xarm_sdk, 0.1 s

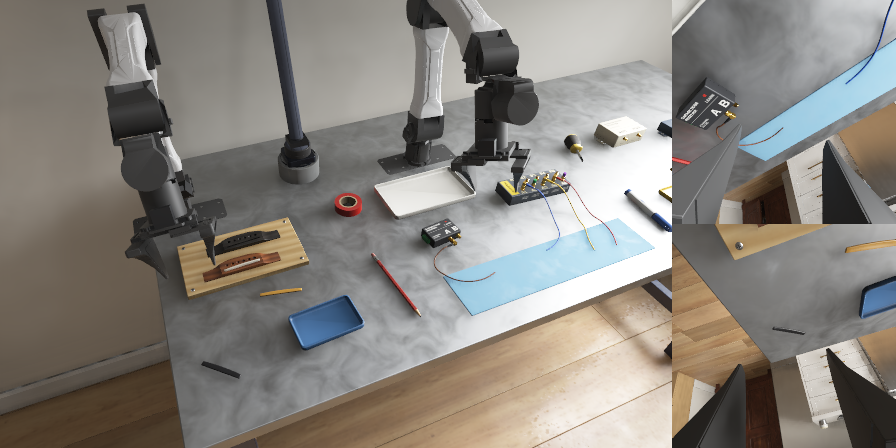R 338 -297 129, 52 3 -85, 7 99 9, 75. L 349 299 124, 38 -3 -93, 69 67 27, 75. Camera 903 -265 699, -68 27 -68, 38 93 0
right.set_servo_cartesian([337.6, -297.4, 129.1, 174.2, 31.1, 172.7])
right.set_gripper_position(850)
left.set_servo_cartesian([348.5, 299.2, 123.6, 164.0, 15.7, 129.5])
left.set_gripper_position(850)

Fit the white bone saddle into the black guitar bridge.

right.set_servo_cartesian([333.5, -292.6, 126.0, 168.1, 26.2, 162.1])
